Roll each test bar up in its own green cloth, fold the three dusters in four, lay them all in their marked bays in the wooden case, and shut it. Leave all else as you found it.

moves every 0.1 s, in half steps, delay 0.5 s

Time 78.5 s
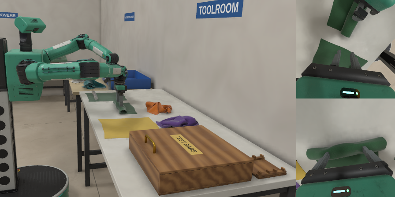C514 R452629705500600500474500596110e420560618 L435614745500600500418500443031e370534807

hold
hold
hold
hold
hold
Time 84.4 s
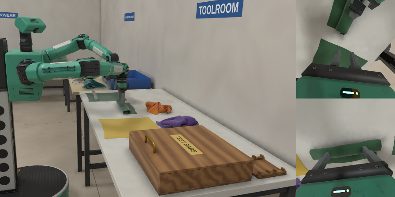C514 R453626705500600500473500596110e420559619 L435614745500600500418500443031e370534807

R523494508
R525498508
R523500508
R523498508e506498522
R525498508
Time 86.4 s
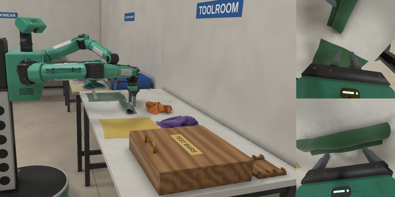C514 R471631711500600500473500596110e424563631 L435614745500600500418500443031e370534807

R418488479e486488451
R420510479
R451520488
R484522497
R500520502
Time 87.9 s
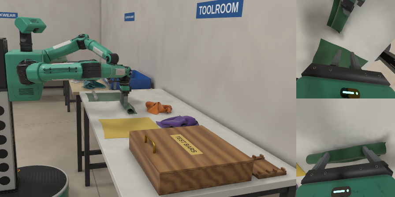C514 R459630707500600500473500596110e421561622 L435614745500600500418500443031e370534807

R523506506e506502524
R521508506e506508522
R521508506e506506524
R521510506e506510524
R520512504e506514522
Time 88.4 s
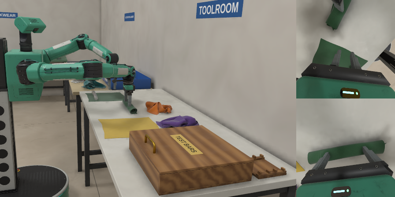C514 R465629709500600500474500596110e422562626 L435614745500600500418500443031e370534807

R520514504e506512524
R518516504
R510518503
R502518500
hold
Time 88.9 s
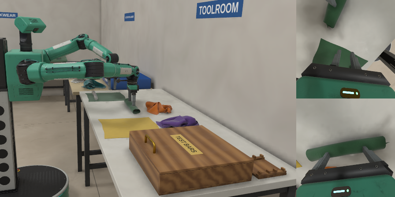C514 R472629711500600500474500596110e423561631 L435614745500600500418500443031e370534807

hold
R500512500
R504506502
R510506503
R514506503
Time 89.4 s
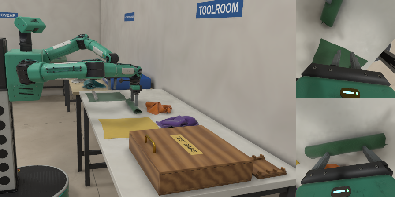C514 R475629712500600500474500596110e424562634 L435614745500600500418500443031e370534807

R516506503
R516504505
R515502507
R512498505
R506492503
R502486502
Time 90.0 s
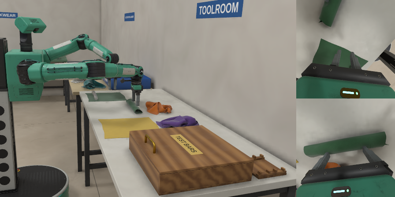C514 R478630713500600500473500596110e425563636 L435614745500600500418500443031e370534807

R498478502
R496470502
R488460503
R479452508
R469450517e496472504
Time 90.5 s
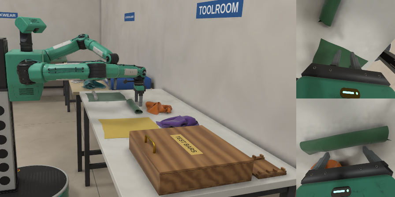C514 R482630713500600500474500596110e425564640 L435614745500600500418500443031e370534807

R466454521
R477470516
R491488507
hold
hold
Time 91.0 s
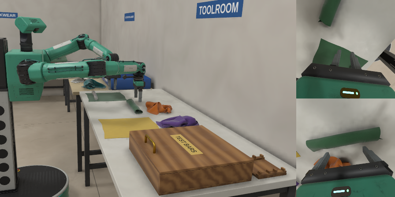C514 R480622714500600500473500596110e425560639 L435614745500600500418500443031e370534807

hold
hold
R479498508500494500492 L482498522500494500500
R459498514500490500484 L464500543500490500503
R445494519500488500500 L449498561500488500500
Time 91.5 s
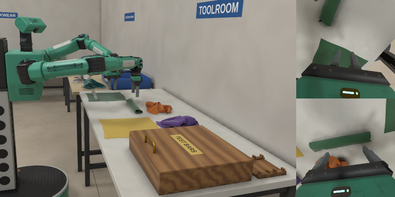C514 R476616717500600500473500596110e424556639 L435614745500600500418500443031e370534807

R438492522500486500492 L442498567500488500503
R432494522500484500500 L438500574500486500500e448486565
R430496524500482500492e498490502 L435502578500484500500e442486565
R426496525500480500500 L435500578500484500500e438490566
R424494527500480500492 L435498576500484500504
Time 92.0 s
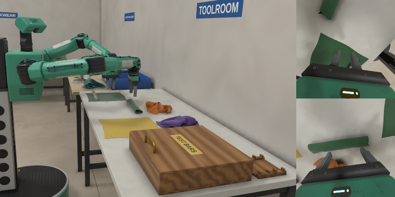C514 R471616719500600500469500595094e424556638 L431614750500600500421500439034e367533812

R426498525500482500500 L436500568500484502500
R430498524500482500496 L441502561500486502500
R432500524500482502500 L445506555500488502500
R432504524500482502496 L446510549500488500500e449504539
R428508525498480500500 L446516547500488500500e451506535
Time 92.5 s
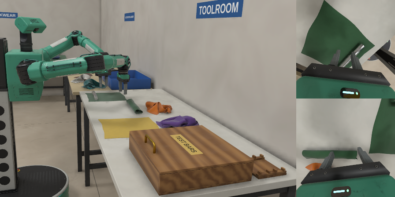C514 R453615725500600500454500589070e423553636 L414615771501600500430501429040e351529830

R426512527500478500496 L446520545500488500500e451516537
R424514529500478500500 L448526543500490500500e454540544
R424518527500480500496 L451528540502490500500e456546544
R426520527500480500500 L455528538502490502500e459538536
R428520527500478502496 L459524532500492502500e462536529
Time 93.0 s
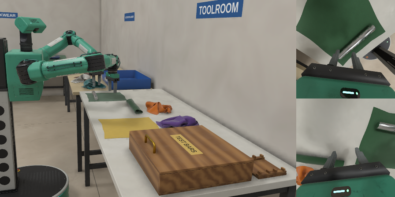C514 R434615732500600500439500580062e423553639 L399617786500600500439500421040e335529844

R432520526500478502500 L466520523500494500500e468532525
R436520524500480500496 L474514518500494500500e474530520
R441518519500484500500 L485506509e487522511
R449516517500486500496
R459512514500488500500
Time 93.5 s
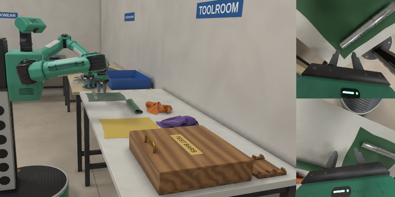C514 R414620740500600500425500566050e424554646 L386624798500600500447500415040e321537855

R467510509502490500500 L500498496
R480504504
hold
hold
R500498498
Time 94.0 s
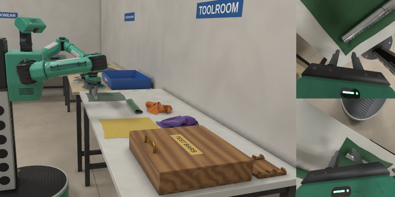C514 R399625746500600499415500553042e424555656 L381627801500600500450500413040e314544860

hold
hold
R500500496 L500498496
hold
R500498496 L500498496
R500498496
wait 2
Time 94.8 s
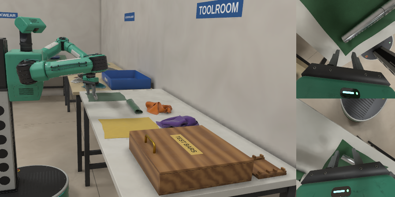C514 R396626747500600500413500550042e424556659 L382627801500600500450500413040e315543860

R500506496e500498500 L498504496500498500500
R499512494 L496512496500494500500
R501518494 L496518496500492500500
R501522494 L496522496500492500500
R501522492 L496522496502492500500
R501522492 L496520496502492500500
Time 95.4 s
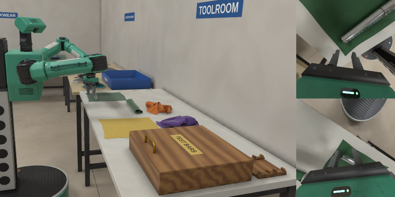C514 R396627746500600500413500550042e424556659 L382627801500600500450500413040e315543860

R501518492 L496516496500494498500
R501512494 L496512498500494498500e504518502
R500506496 L498506498e502516504
hold
hold
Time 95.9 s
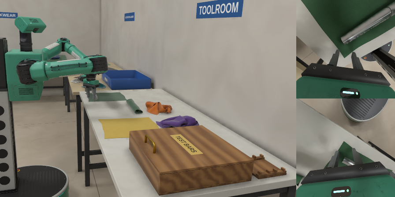C514 R396632745500600500413500550042e425558658 L381632800500600500456500410040e316545860

hold
R498504498 L498506498
R500512498 L498512498
R500510498
L500502498
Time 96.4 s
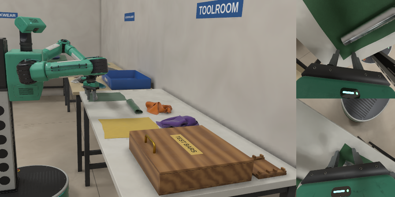C514 R397635745500600500413500550042e425560658 L381635800500600500460500409040e317548861

R498502498500500500497
R500502498498500500496
hold
R500502498500500500503
hold
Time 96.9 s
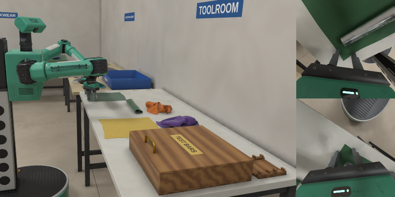C514 R397636744500600500413500550042e425561658 L380637800500600500459500409040e317549861

hold
R498502498500500500495 L500502498500500500496
hold
hold
hold
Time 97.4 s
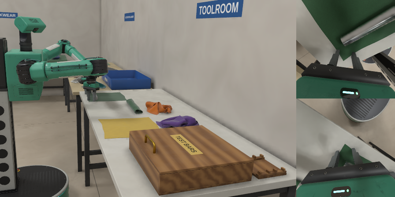C514 R397636745500600500413500550041e425561658 L380637800500600500459500409040e317549861

R500502496500500500495 L498502498500500500495
R500502498
R498502498500500500495 L498502498500500500495
R498502498 L500502498
R498502500500500500495 L500502496502500500495
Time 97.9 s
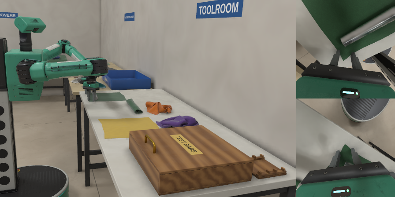C514 R397636745500600500413500550036e425561658 L381637800500600500459500409036e317549861

L499502494
R498502500500498500495 L499502494500500502495
R496502502 L499502494
R496502504500500500496 L499502494500500500496
L499502494
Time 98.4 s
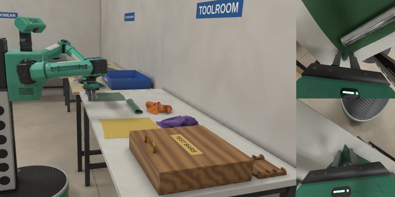C514 R397636745500600500414499550022e425561658 L381637800501600500460500409022e317549861

R498502502500500500496 L499502492500500500496
R496502502 L499502492
R496502502500500500497 L499502492500500500497
R496502502 L499502494
R498502502500500500504 L499502494500500500504
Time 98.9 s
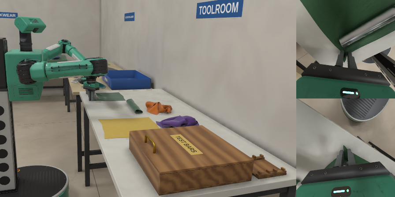C514 R396636746500600500413499550014e425562659 L381637799500600500460500409013e318549860

hold
hold
R498502500500500500495 L500502496500502500495
hold
L500502496500500500500
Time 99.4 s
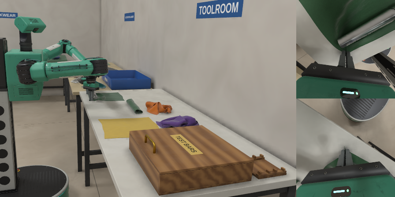C514 R396636747500600500413499550003e425562660 L381637798500600500460500408003e319548860

hold
hold
hold
R500496500 L500496498
R500490500 L502490498
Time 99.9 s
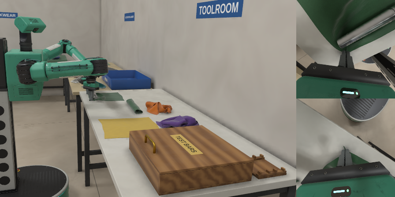C514 R396636747499600500413500550001e425562661 L381637798500600500459500409002e320548860

R502482498 L504484500
R502478496 L504478500
R502480496 L504478500
R502482498 L504480500
R502484500 L506482499
R504486500 L506484501
R506486499 L506486501
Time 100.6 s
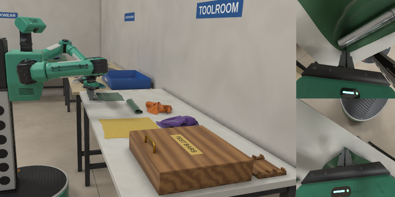C514 R396635748499600500413499550001e425561661 L382635798500600500459500409002e320548859

R506486499e498488500 L506488499
R508488501 L508488499e507490493
R508490501 L508490499
R510490501 L510490499
R510492501 L510490501
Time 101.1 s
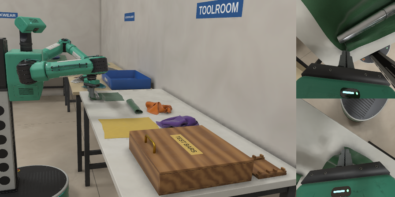C514 R397630748499600500413500550001e425559660 L384630798500600500459500409002e319546859

R510492501 L510492501
R512492501 L510492501
R514492501 L512492501
R514494501 L516492501
R514494501 L516494503
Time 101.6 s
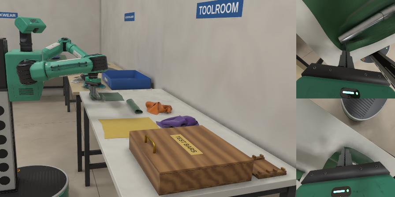C514 R400628748499600500413499550001e424557660 L386628799500600500459500409002e320544858

R516496503 L516494503
R516496503 L516496503
R516496503 L516496503
R516498503 L516496503500500502500
R516498503500500502500 L516498503
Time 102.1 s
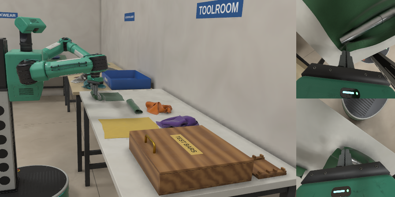C514 R404626749499600500413500550001e424556659 L390626800500600500459500409002e321544858

R516498503499500506500 L516498503498500504500
R516498501499500508500 L516498503499500508500
R514500503497500508500 L516498503497500510500
R516500503497500510500 L514498501497500510500
R514498503497500512500 L514498503497500510500
